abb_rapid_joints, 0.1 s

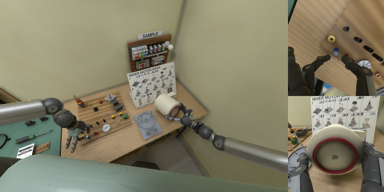R joints 36 62 -93 103 26 3 144, 533 -168 925, 71 65 -29, 67 -74 0, 126, tips 0 -81 142, 23 73 147, 0 76 145, -23 73 147. L joints 92 85 -128 123 -61 -18 -81, 301 419 895, -2 1 -100, 91 -41 -3, 28, tips 0 23 145, 23 -103 129, 0 -22 146, -23 -101 131. Torso joints 850. Base. Head 7 51. Camera 129 9 1571, 62 7 -78, 11 -99 0
T_ROB_R: MoveAbsJ [36.5,62.1,-92.8,103.4,26.2,3.4,144.4], vmax, fine, tool0;
T_ROB_R: g_MoveTo 126.1;
T_ROB_R: Set_thumb [0.0,-80.8,142.0];
T_ROB_R: Set_index [23.0,72.8,146.5];
T_ROB_R: Set_middle [0.0,76.4,144.5];
T_ROB_R: Set_ring [-23.0,72.7,146.8];
T_ROB_L: MoveAbsJ [92.5,85.2,-127.7,123.1,-60.7,-17.9,-81.1], vmax, fine, tool0;
T_ROB_L: g_MoveTo 27.7;
T_ROB_L: Set_thumb [0.0,23.4,144.5];
T_ROB_L: Set_index [23.0,-102.5,129.0];
T_ROB_L: Set_middle [0.0,-22.0,146.2];
T_ROB_L: Set_ring [-23.0,-101.1,130.6];
Set_torso [850.4];
Set_base [0.0,0.0,0.0];
Set_head [6.6,51.0];

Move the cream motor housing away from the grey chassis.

T_ROB_R: MoveAbsJ [43.0,65.6,-92.1,106.5,13.7,1.6,147.2], vmax, fine, tool0;
T_ROB_R: g_MoveTo 124.5;
T_ROB_R: Set_thumb [0.0,-44.9,151.5];
T_ROB_R: Set_index [23.0,53.7,151.7];
T_ROB_R: Set_middle [0.0,61.1,149.5];
T_ROB_R: Set_ring [-23.0,53.4,152.1];
T_ROB_L: Set_thumb [0.0,24.0,144.3];
T_ROB_L: Set_index [23.0,-102.8,128.6];
T_ROB_L: Set_middle [0.0,-22.2,146.2];
T_ROB_L: Set_ring [-23.0,-102.8,128.7];
